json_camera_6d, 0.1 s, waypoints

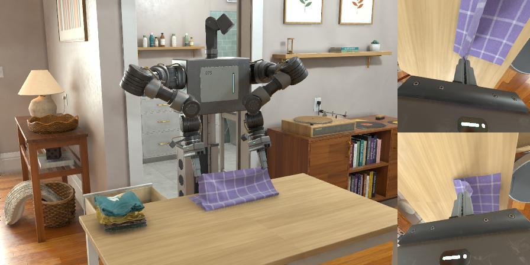R -5 167 1697, 16 98 -8, -43 14 89, 1. L 287 145 1839, 19 97 -14, -42 21 88, 2. Base. Camera 1445, -1 -98 -21
{"right": {"position": [-0.005, 0.167, 1.697], "rotation": [-0.888, 0.107, -0.447, -0.433, 0.137, 0.891], "gripper": 0.001}, "left": {"position": [0.287, 0.145, 1.839], "rotation": [-0.887, 0.109, -0.449, -0.422, 0.205, 0.883], "gripper": 0.002}, "base": [0.000, 0.000, 0.000]}

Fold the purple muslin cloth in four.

{"right": {"position": [-0.014, 0.177, 1.716], "rotation": [-0.886, 0.106, -0.451, -0.438, 0.127, 0.890], "gripper": 0.000}, "left": {"position": [0.280, 0.155, 1.856], "rotation": [-0.887, 0.111, -0.447, -0.423, 0.191, 0.886], "gripper": 0.000}, "base": [0.000, 0.000, 0.000]}
